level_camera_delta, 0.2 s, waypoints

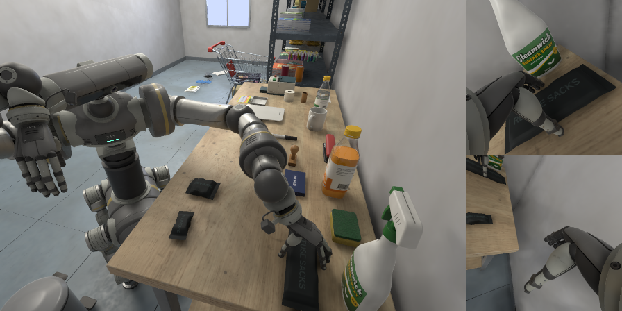R -369 319 382, 0 100 0, 50 0 -87, 81, tips 13 -10 103, 18 89 104, 3 90 105, -11 90 102, -24 88 86. L 166 510 305, -5 99 -16, -97 0 26, 81, tips 13 9 103, 18 -87 105, 3 -89 105, -11 -89 102, -23 -88 86. Camera 535, 0 57 82, 100 -1 0

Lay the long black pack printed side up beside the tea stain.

R500500500 L500509500500500500500t500498501i500502501m500503500r500503500l500503502
